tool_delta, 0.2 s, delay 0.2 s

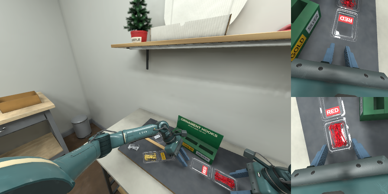R 355 475 209, -40 87 29, 59 0 81, 67. L 206 505 321, 57 70 -42, -59 0 -81, 28. Base. Camera 548, 0 41 91, 100 0 0

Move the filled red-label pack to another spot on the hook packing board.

R497500506500500500497 L519503528500500500500 B500500500
